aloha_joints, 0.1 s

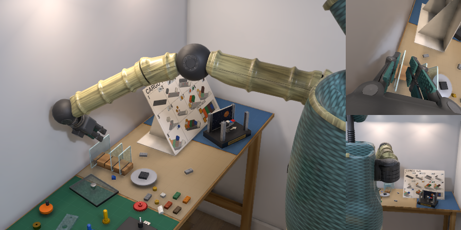R joints 101 -12 23 43 120 84 -52, 968 -57 139, 2 -66 -75, -100 -4 1, 26. Torso joints 704. Base. Camera -68 1049 1116, 45 -73 -52, -85 -53 0
[1.767, -0.208, 0.407, 0.750, 2.095, 1.464, -0.916, 0.23, 0.704, 0.000, 0.000, 0.000]

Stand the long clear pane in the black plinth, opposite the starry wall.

[1.751, -0.204, 0.404, 0.746, 2.087, 1.453, -0.911, 0.23, 0.704, 0.000, 0.000, 0.000]
